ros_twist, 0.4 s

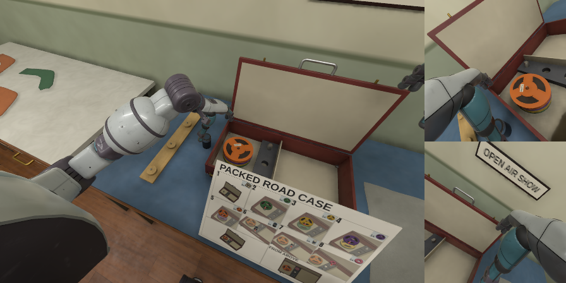R 638 -272 415, 0 0 -100, 100 0 0, 119, tips 21 -14 152, 30 130 154, 6 130 155. L 615 203 141, 2 0 -100, -92 40 -2, 119, tips 21 24 146, 30 -140 147, 5 -140 148. Base. Head 23 52. Camera 178 32 653, 57 24 -79, 40 -92 0

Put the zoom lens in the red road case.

right_twist: {linear: {x: 0.000, y: 0.000, z: 0.000}, angular: {x: 0.00, y: 0.00, z: 0.00}}
right_gripper: {position: 0.119}
right_thumb: {thumb_x: 0.000, thumb_y: 0.000, thumb_z: 0.000}
right_index: {index_x: 0.000, index_y: 0.000, index_z: 0.000}
right_middle: {middle_x: 0.000, middle_y: 0.000, middle_z: 0.000}
left_twist: {linear: {x: 0.000, y: 0.000, z: 0.000}, angular: {x: 0.00, y: 0.00, z: 0.00}}
left_gripper: {position: 0.119}
left_thumb: {thumb_x: 0.000, thumb_y: 0.000, thumb_z: 0.000}
left_index: {index_x: 0.000, index_y: 0.000, index_z: 0.000}
left_middle: {middle_x: 0.000, middle_y: 0.000, middle_z: 0.000}
cmd_vel: {linear: {x: 0.058, y: 0.067}, angular: {z: 0.009}}
head: {pan: 0.00, tilt: 0.00}
